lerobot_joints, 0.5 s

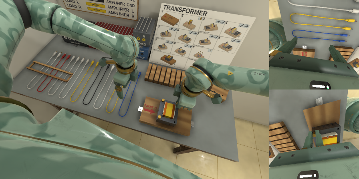R joints 90 19 -109 103 -125 83 145, 407 -49 83, 0 1 -100, -99 -14 0, 12. L joints 93 46 -110 121 100 -86 14, 382 185 106, 0 0 -100, 100 1 0, 110. Torso joints 336. Base. Head 25 60. Camera 127 29 576, 46 22 -86, 43 -90 0
{"right_j1.pos": 90.3, "right_j2.pos": 19.4, "right_j3.pos": -109.1, "right_j4.pos": 103.3, "right_j5.pos": -125.4, "right_j6.pos": 83.5, "right_j7.pos": 144.7, "right_grip.pos": 11, "left_j1.pos": 93.1, "left_j2.pos": 45.6, "left_j3.pos": -110.2, "left_j4.pos": 121.4, "left_j5.pos": 100.1, "left_j6.pos": -85.9, "left_j7.pos": 14.3, "left_grip.pos": 100, "t1.pos": 336.5, "forward.pos": 0.0, "left.pos": 0.0, "turn_left.pos": 0.0, "pan.pos": 25.3, "tilt.pos": 59.5}

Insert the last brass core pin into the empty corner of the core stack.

{"right_j1.pos": 91.2, "right_j2.pos": 19.9, "right_j3.pos": -108.7, "right_j4.pos": 103.8, "right_j5.pos": -124.7, "right_j6.pos": 84.2, "right_j7.pos": 144.3, "right_grip.pos": 22, "left_j1.pos": 93.1, "left_j2.pos": 45.6, "left_j3.pos": -110.2, "left_j4.pos": 121.4, "left_j5.pos": 100.1, "left_j6.pos": -85.9, "left_j7.pos": 14.4, "left_grip.pos": 100, "t1.pos": 336.5, "forward.pos": -0.1, "left.pos": 0.1, "turn_left.pos": 0.0, "pan.pos": 25.4, "tilt.pos": 59.4}
